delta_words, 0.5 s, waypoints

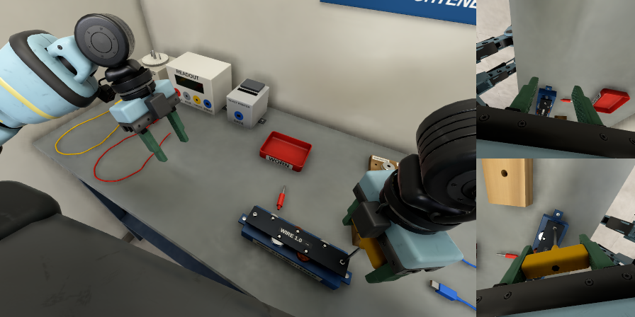R 192 339 112, 0 100 -2, 7 -2 -100, 75. L -139 329 315, 29 94 -18, 52 1 86, 56. Base. Camera 484, 0 76 65, 100 0 0

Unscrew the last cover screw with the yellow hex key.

R right 1 down 4 near 1 ccw 11 close 12 L right 0 B500500500
